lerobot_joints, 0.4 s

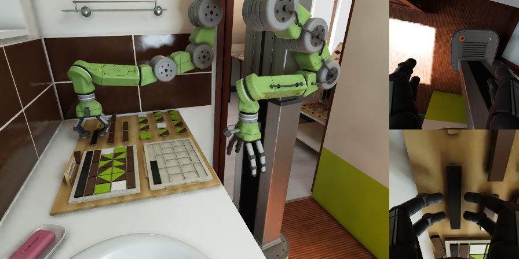R joints 0 10 54 34 138 122 -32, 584 -193 29, 0 0 -100, -98 17 0, 31, tips 18 -23 131, 18 23 131, -18 23 131, -18 -23 131. L joints 3 -64 12 146 142 115 -131, 126 200 6, 0 0 -100, 0 -100 0, 126, tips 18 74 147, 18 -74 147, -18 -74 147, -18 74 147. Torso joints 727. Base. Camera 582 801 456, -37 -83 -41, -91 41 -2
{"right_j1.pos": -0.5, "right_j2.pos": 10.1, "right_j3.pos": 54.3, "right_j4.pos": 33.9, "right_j5.pos": 138.0, "right_j6.pos": 122.1, "right_j7.pos": -31.6, "right_grip.pos": 24, "right_thumb_x.pos": 18.4, "right_thumb_y.pos": -23.4, "right_thumb_z.pos": 130.8, "right_index_x.pos": 18.4, "right_index_y.pos": 23.3, "right_index_z.pos": 130.5, "right_middle_x.pos": -18.4, "right_middle_y.pos": 23.1, "right_middle_z.pos": 130.6, "right_ring_x.pos": -18.4, "right_ring_y.pos": -23.0, "right_ring_z.pos": 130.6, "left_j1.pos": 2.6, "left_j2.pos": -64.0, "left_j3.pos": 11.6, "left_j4.pos": 146.3, "left_j5.pos": 141.7, "left_j6.pos": 115.2, "left_j7.pos": -130.8, "left_grip.pos": 100, "left_thumb_x.pos": 18.4, "left_thumb_y.pos": 74.0, "left_thumb_z.pos": 146.6, "left_index_x.pos": 18.4, "left_index_y.pos": -74.1, "left_index_z.pos": 146.5, "left_middle_x.pos": -18.4, "left_middle_y.pos": -74.1, "left_middle_z.pos": 146.5, "left_ring_x.pos": -18.4, "left_ring_y.pos": 74.1, "left_ring_z.pos": 146.5, "t1.pos": 727.1, "forward.pos": 0.0, "left.pos": 0.0, "turn_left.pos": 0.0}

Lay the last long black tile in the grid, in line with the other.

{"right_j1.pos": -0.6, "right_j2.pos": 10.1, "right_j3.pos": 53.3, "right_j4.pos": 34.4, "right_j5.pos": 138.7, "right_j6.pos": 120.9, "right_j7.pos": -30.7, "right_grip.pos": 13, "right_thumb_x.pos": 18.4, "right_thumb_y.pos": -17.4, "right_thumb_z.pos": 130.8, "right_index_x.pos": 18.4, "right_index_y.pos": 12.3, "right_index_z.pos": 130.5, "right_middle_x.pos": -18.4, "right_middle_y.pos": 12.1, "right_middle_z.pos": 130.6, "right_ring_x.pos": -18.4, "right_ring_y.pos": -12.0, "right_ring_z.pos": 130.6, "left_j1.pos": 2.6, "left_j2.pos": -64.0, "left_j3.pos": 11.7, "left_j4.pos": 146.3, "left_j5.pos": 141.8, "left_j6.pos": 115.2, "left_j7.pos": -130.9, "left_grip.pos": 100, "left_thumb_x.pos": 18.4, "left_thumb_y.pos": 74.0, "left_thumb_z.pos": 146.6, "left_index_x.pos": 18.4, "left_index_y.pos": -74.1, "left_index_z.pos": 146.5, "left_middle_x.pos": -18.4, "left_middle_y.pos": -74.1, "left_middle_z.pos": 146.5, "left_ring_x.pos": -18.4, "left_ring_y.pos": 74.1, "left_ring_z.pos": 146.5, "t1.pos": 727.1, "forward.pos": 0.0, "left.pos": 0.0, "turn_left.pos": 0.0}
